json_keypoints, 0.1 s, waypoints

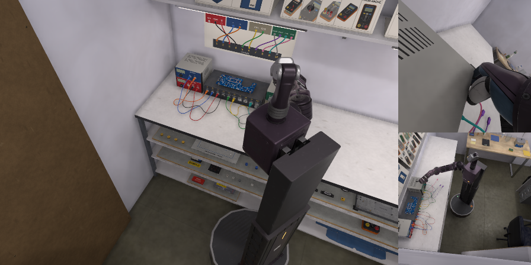R 359 -558 936, -4 -1 -100, -87 -48 4, 10, tips 6 30 103, 13 52 105, 3 54 106, -10 47 103, -23 47 92. Base. Camera -365 581 2125, 55 -35 -76, -56 -82 -3
{"arm": {"points": [363.8, -556.2, 1056.2, 372.1, -550.3, 935.7, 346.0, -564.7, 936.9], "thumb": [6.4, 30.4, 103.0], "index": [12.9, 52.1, 105.1], "middle": [3.3, 53.5, 105.7], "ring": [-10.3, 47.0, 102.6], "little": [-23.1, 46.7, 91.8]}, "base": [0.0, 0.0, 0.000]}

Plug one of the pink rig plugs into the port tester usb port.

{"arm": {"points": [361.4, -555.6, 1054.1, 369.2, -557.8, 934.0, 352.0, -568.1, 934.7], "thumb": [16.4, 60.0, 87.4], "index": [16.8, 33.0, 97.5], "middle": [3.7, 41.7, 100.8], "ring": [-10.0, 46.1, 101.9], "little": [-23.2, 46.6, 91.8]}, "base": [-0.4, -0.5, 0.000]}
